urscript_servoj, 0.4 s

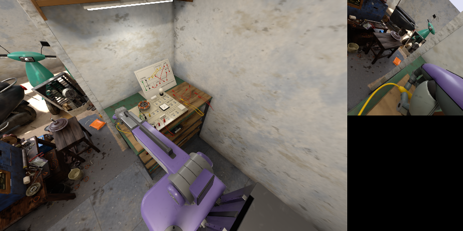R joints -3 79 131 7 -42 -19, 757 60 877, 2 -8 -100, 96 28 0, 0, tips 19 38 104, 20 57 103, 7 33 70, -8 28 64, -17 31 56. Torso joints 697. Base. Head -42 50. Camera 14 120 1673, 48 -43 -76, -67 -74 0
servoj([-0.0469, 1.3767, 0.131, 0.1238, -0.7341, -0.3313])
rq_move(255)
set_thumb([0.019, 0.038, 0.104])
set_index([0.020, 0.057, 0.103])
set_middle([0.007, 0.033, 0.070])
set_ring([-0.008, 0.028, 0.064])
set_little([-0.017, 0.031, 0.056])
set_torso([0.697])
set_base([0.000, 0.000, 0.0000])
set_head([-0.7339, 0.8659])

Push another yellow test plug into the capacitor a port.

servoj([-0.0497, 1.3565, 0.132, -0.0310, -0.7103, -0.0941])
rq_move(254)
set_thumb([0.021, 0.050, 0.096])
set_index([0.021, 0.047, 0.096])
set_ring([-0.008, 0.028, 0.063])
set_little([-0.017, 0.031, 0.058])
set_base([0.000, 0.000, 0.0005])
